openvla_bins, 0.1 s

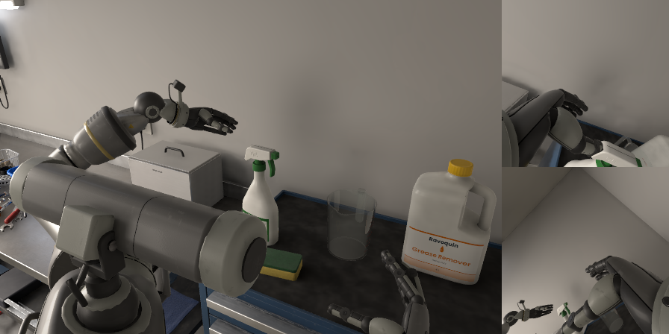R 144 151 514, -56 -42 72, 76 -61 23, 81, tips 13 -10 103, 18 89 104, 3 90 105, -11 90 102, -24 88 86. L -54 -103 1010, 90 44 -6, -21 31 -93, 54, tips 13 -8 105, 18 -74 106, 3 -75 105, -10 -77 102, -23 -78 90. Camera 643, -3 -90 -43

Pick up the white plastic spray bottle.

128 128 128 128 128 128 255 128 128 128 128 128 128 128 128 128 128 128 128 128 128 128 129 128 129 132 138 137 195 128 128 128 128 128 128 128 128 128 128 128 128 128 128 128
